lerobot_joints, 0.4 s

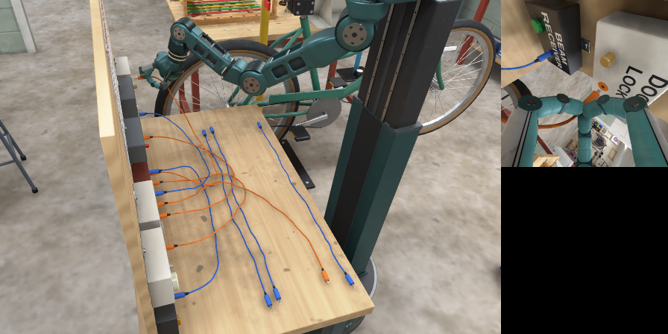R joints 41 46 77 5 -108 9, 578 -430 214, 60 -56 -57, 32 -49 81, 2, tips 0 -10 136, 5 3 133, -9 5 136. Torso joints 726. Base. Camera 796 858 938, -33 -67 -66, -91 41 5
{"j1.pos": 41.4, "j2.pos": 46.2, "j3.pos": 77.1, "j4.pos": 5.3, "j5.pos": -107.6, "j6.pos": 9.2, "grip.pos": 1, "thumb_x.pos": 0.0, "thumb_y.pos": -10.2, "thumb_z.pos": 135.9, "index_x.pos": 5.3, "index_y.pos": 3.1, "index_z.pos": 133.0, "middle_x.pos": -9.4, "middle_y.pos": 5.4, "middle_z.pos": 136.1, "t1.pos": 726.2, "forward.pos": 0.0, "left.pos": 0.0, "turn_left.pos": 0.0}

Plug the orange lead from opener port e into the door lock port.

{"j1.pos": 40.8, "j2.pos": 48.6, "j3.pos": 72.0, "j4.pos": 4.5, "j5.pos": -105.5, "j6.pos": 9.9, "grip.pos": 0, "thumb_x.pos": 0.0, "thumb_y.pos": -3.9, "thumb_z.pos": 131.4, "index_x.pos": 1.9, "index_y.pos": 0.7, "index_z.pos": 130.1, "middle_x.pos": -0.9, "middle_y.pos": 0.4, "middle_z.pos": 129.6, "t1.pos": 726.3, "forward.pos": 0.0, "left.pos": 0.0, "turn_left.pos": 0.0}
